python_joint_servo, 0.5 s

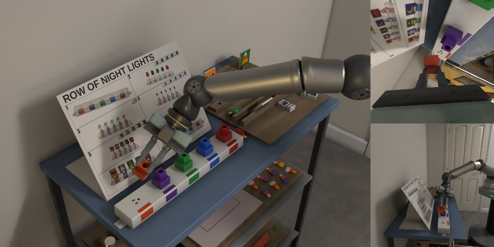R joints -23 65 -25 46 72 49 69, 823 311 990, 43 61 -67, -89 14 -44, 21. Torso joints 537. Base. Camera 493 1015 1703, 24 -76 -61, -95 -30 0
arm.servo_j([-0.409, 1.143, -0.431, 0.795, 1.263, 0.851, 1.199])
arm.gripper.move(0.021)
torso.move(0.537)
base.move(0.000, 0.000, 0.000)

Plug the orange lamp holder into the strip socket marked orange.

arm.servo_j([-0.325, 1.351, -0.367, 0.459, 1.331, 0.947, 1.726])
arm.gripper.move(0.012)
